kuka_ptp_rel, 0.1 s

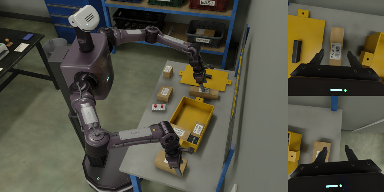R joints 94 64 -106 92 -66 -11 -60, 552 -388 152, 27 -10 -96, -5 -99 8, 58. L joints 73 33 -81 55 -61 -14 -84, 686 254 96, 34 -5 -94, -16 -99 0, 76. Torso joints 800. Base. Camera 540 -978 1305, -15 67 -73, 99 14 -7

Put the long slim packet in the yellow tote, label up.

L: PTP_REL {A1 -0.34, A2 -0.29, A3 -0.17, A4 -0.59, A5 0.55, A6 0.12, A7 -0.34}
